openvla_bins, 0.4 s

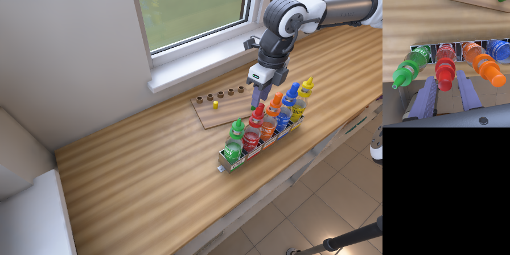R 201 -84 573, 4 65 76, 74 -53 42, 32. Base. Camera 661, -4 -65 -76

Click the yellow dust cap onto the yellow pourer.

110 117 190 128 128 128 74 128 128 128
